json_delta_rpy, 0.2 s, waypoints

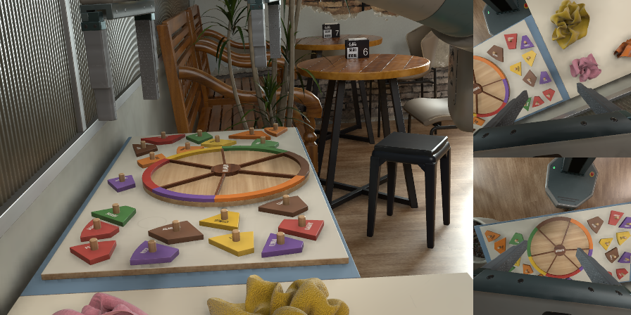R 504 -136 1035, 0 0 -100, 0 100 0, 128. L 583 375 1043, 0 0 -100, 0 100 0, 128. Base. Camera 192 1117 1198, 29 -91 -29, -96 -29 -6

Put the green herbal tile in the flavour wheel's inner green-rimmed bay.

{"right": {"position": {"x": 0.4, "y": 0.0, "z": -0.3}}, "left": {"position": {"x": 11.4, "y": -13.5, "z": -14.3}, "rotation": {"roll": -0.1, "pitch": 0.1, "yaw": 0.5}, "grip": 0.69}}
